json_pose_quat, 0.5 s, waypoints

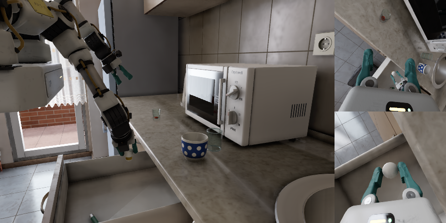R 351 93 850, 26 50 -83, 96 -24 16, 33. L 382 330 1086, 57 0 -82, 45 -83 32, 72. Camera 245 -656 1178, 32 92 -24, 95 -33 -1
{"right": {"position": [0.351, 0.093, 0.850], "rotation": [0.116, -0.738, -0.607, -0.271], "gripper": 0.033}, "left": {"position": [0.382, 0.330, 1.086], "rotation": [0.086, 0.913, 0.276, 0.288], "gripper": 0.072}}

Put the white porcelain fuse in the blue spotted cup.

{"right": {"position": [0.367, 0.008, 0.996], "rotation": [0.100, -0.842, -0.445, -0.288], "gripper": 0.000}, "left": {"position": [0.383, 0.330, 1.086]}}
